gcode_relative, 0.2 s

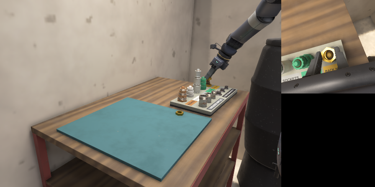R 535 -466 900, 50 -2 -87, -5 -100 0, 32. Base. Camera 204 628 1168, 55 -77 -32, -81 -59 0

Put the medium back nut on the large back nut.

G91 G1 X-0.3 Y-0.1 Z-12.8 A0.0 B0.0 C0.0 S0.4
